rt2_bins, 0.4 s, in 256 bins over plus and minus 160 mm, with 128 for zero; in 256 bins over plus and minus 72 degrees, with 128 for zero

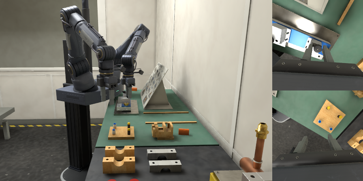R 434 -415 162, 0 0 -100, 93 -38 0, 62. L 366 -97 101, 0 1 -100, 75 -66 0, 31. Base. Camera 1017 -1212 449, -46 86 -24, 88 47 0

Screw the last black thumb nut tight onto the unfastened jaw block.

0 128 128 128 128 128 128 112 128 128 128 128 128 128 255 128 128 128
